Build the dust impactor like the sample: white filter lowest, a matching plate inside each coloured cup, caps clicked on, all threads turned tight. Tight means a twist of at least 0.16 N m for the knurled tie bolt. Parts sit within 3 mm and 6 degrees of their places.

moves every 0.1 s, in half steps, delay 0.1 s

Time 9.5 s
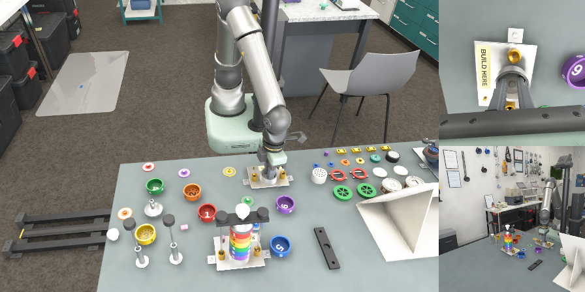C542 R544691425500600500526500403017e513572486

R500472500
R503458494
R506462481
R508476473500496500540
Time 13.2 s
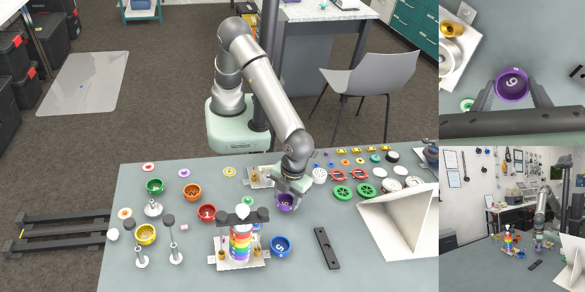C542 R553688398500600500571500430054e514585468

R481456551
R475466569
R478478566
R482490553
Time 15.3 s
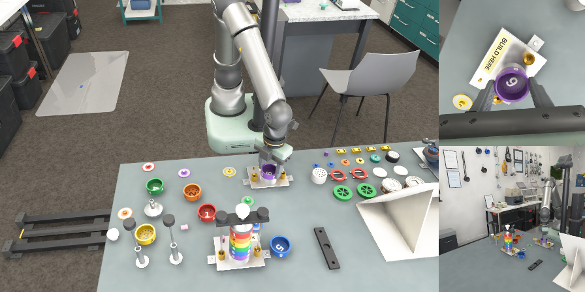C542 R544686425500600500571500430054e510571487

hold
hold
hold
R500488500
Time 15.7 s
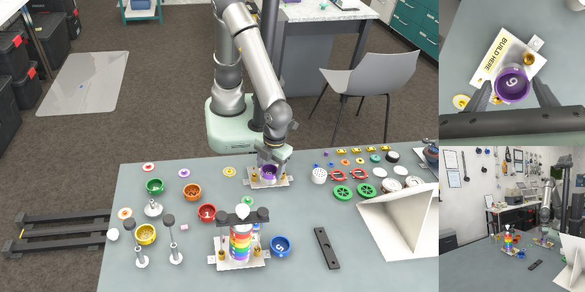C542 R544686425500600500571500430067e510571487

R500466500
R492452500
R476452503
R463464505500498500463
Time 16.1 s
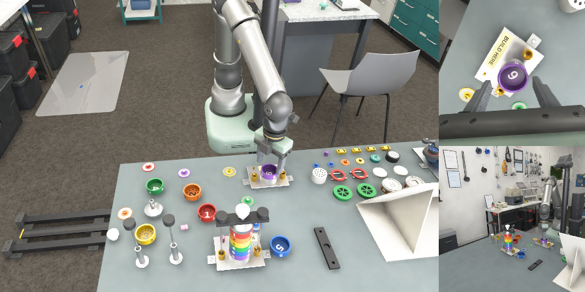C542 R541677425500600500571500430067e509568494

R459480506500496500500
R458494505500488500500
R455500505500476500500
R442502507500468500500
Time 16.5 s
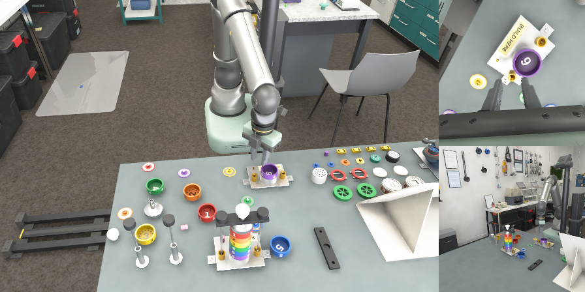C542 R532675427500600499578500438030e506566498

R424506510500464500500
R406510512500464500500
R397512513500464500500
R396512514501464501500
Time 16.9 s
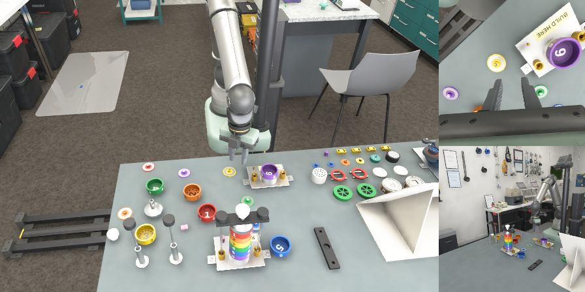C542 R512677429500600499592499461030e500565502

R396514514501462501500
R397514515500462500500e457504509
R402512514500464500500
R416510510500466500500
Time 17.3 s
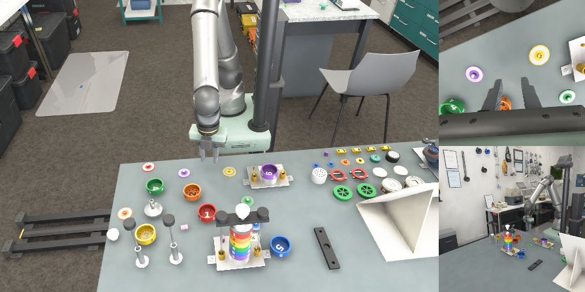C542 R489679432501600500599499489030e492566505

R440510508501468501500
R454510507500474503500
R458512505499484501500
R461520505
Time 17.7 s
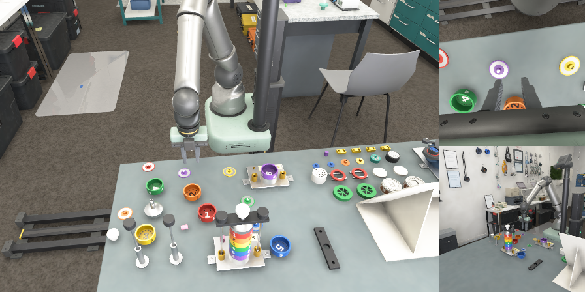C542 R477682434500600500600500509030e486568505

R469528505
R480524501500500500500
R492512500
hold
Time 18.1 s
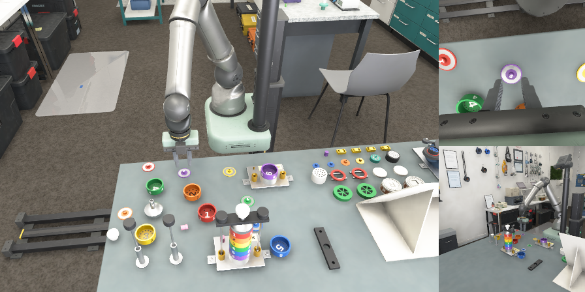C542 R472687434500600500600500509030e482569503

hold
R500518500
R500536500
R500542500
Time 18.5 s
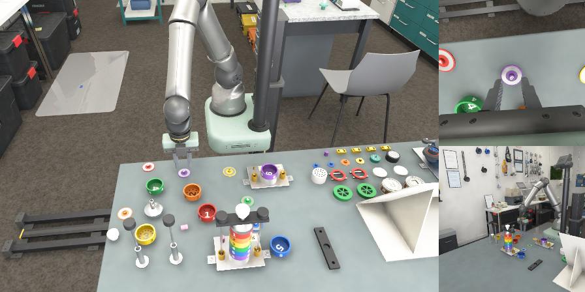C542 R472691434500600500600500509030e481571501

R500536500
R500520500
hold
hold
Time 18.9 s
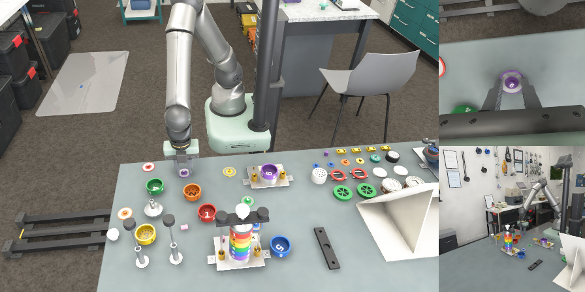C542 R472695434500600500600500509030e479573498

R500500500
R500500500500500500478
hold
hold
hold
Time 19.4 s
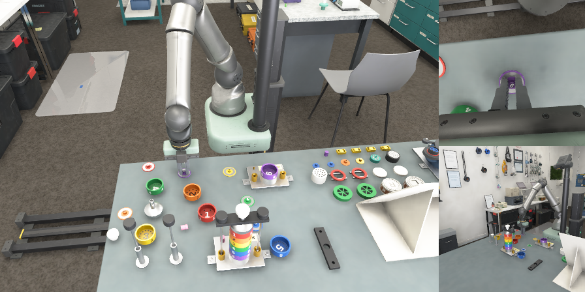C542 R472695434500600500600500509011e479573498

R500498500
R500488500500500500497
R503476500500500500504
R514462499
R531454495
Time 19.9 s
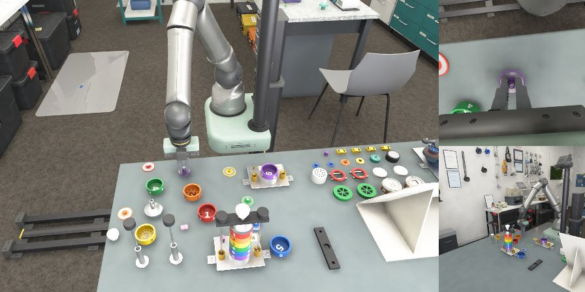C542 R474690434500600500600500509011e481571501

R559456491
R583464488
R594474488
R597480488
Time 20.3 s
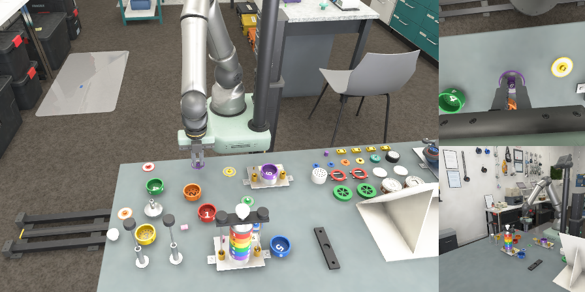C542 R490682432500600500600500509011e490567503

R600484488
R600484488
R598484486
R597484485
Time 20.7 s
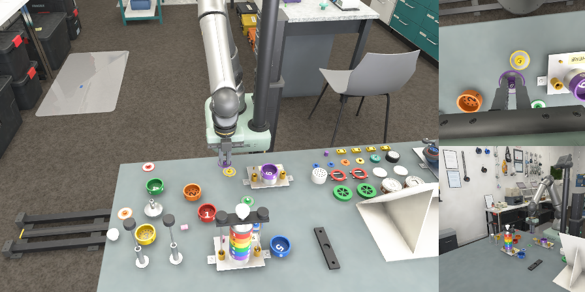C542 R512678429500600500600500509011e497566501

R598486486
R598486486
R594492488
R587500490
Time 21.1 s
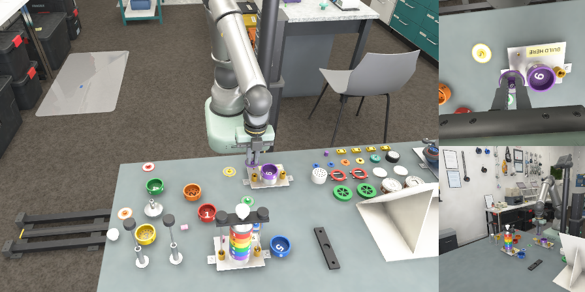C542 R534676426500600500600500509011e503568495

R563510492
R535520497
R514514496
hold
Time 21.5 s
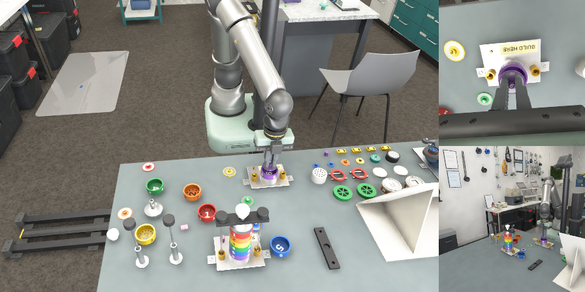C542 R544678425500600500600500509011e505570490

hold
hold
R500518500
R499534501
R499536501
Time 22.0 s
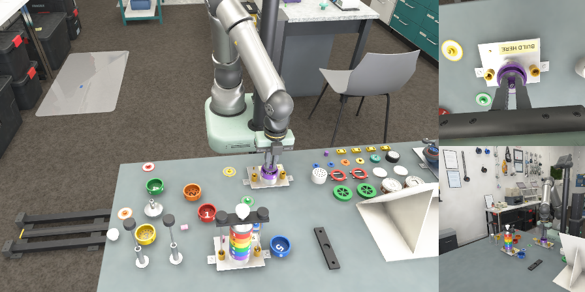C542 R544681425500600500600500509011e505571488

R500532500
R500520500
hold
hold
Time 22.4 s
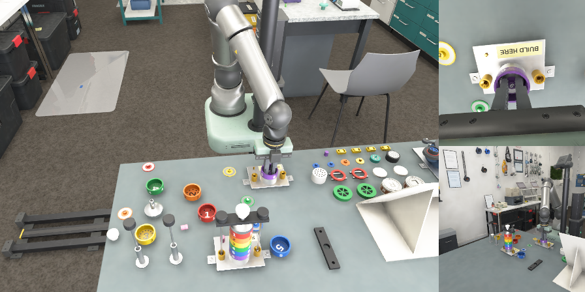C542 R544686425500600500600500509011e505573486

R500500500500500500510
R500500500500500500506
hold
hold
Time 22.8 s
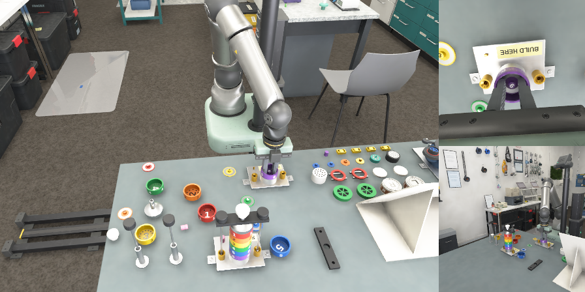C542 R544686425500600500600500509017e505573486

R500488500
R500466500
R499456489
R500464470
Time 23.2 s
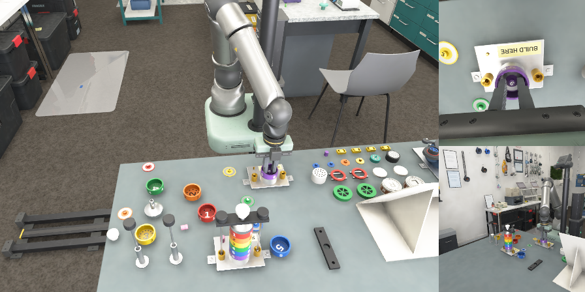C542 R544682425500600500600500509017e505571488

R501480460500504500540
R501492463497514500540
R501498460494524500540
R501502445494530500500
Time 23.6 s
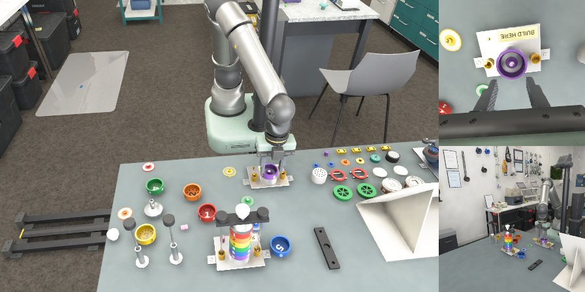C542 R544678417500600498600500502057e505573485

R500506428494534500500
R500508414494538500500
R501506406494538500500
R501508406493536502500
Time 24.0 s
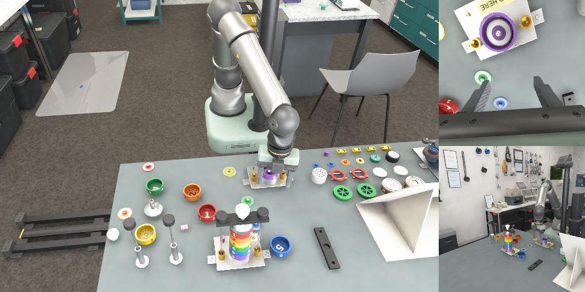C542 R544679400499600495597500474071e508581473

R501508406495536503500
R501506406495538503500
R501508412495538503500
R502506423493534505500
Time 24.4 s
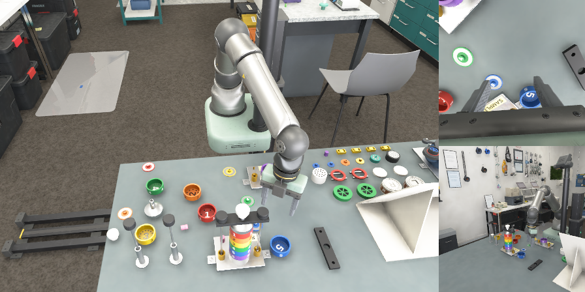C542 R544680379495600492585500448071e515593461

R501506436495530503500
R501504457496524502500
R500508467496516502500
R501514466
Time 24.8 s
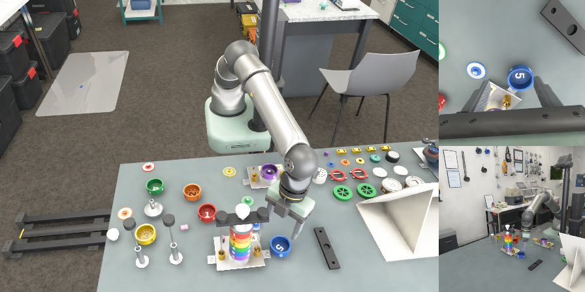C542 R544682366491599491572500431071e520602454

R500514470
hold
hold
R500500500
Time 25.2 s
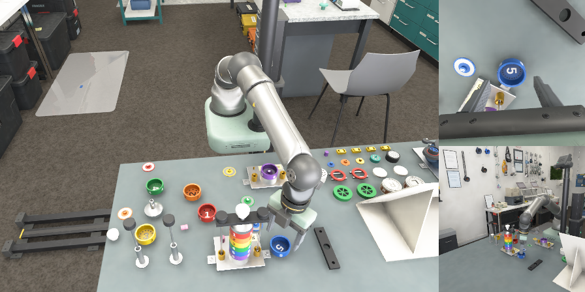C542 R544683362490599490571500430071e521607452

hold
R500512500
R500532500
R499544499
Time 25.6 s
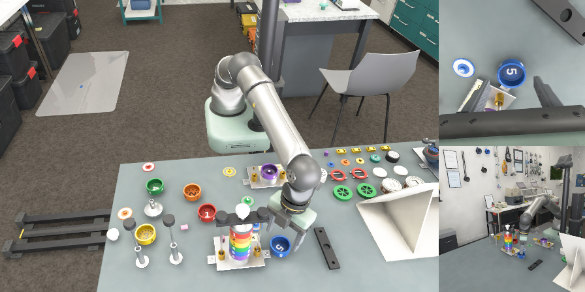C542 R544687362490599490571500430071e521608451

R500544500
R500530500
R500514500
hold
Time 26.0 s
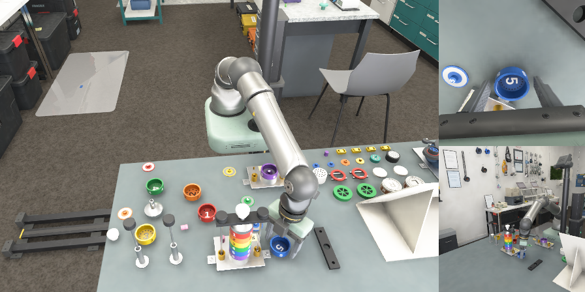C542 R544694362490599490571500430071e521610450

hold
R500500500500500500460
R500500500500500500460
R500500500500500500460
R500500500500500500490
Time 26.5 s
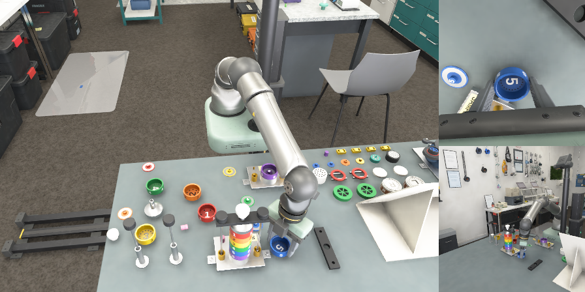C542 R544694362490599490571500430055e521610450

R500496500500500500490
R500478500500500500490
R502460504
R501456520
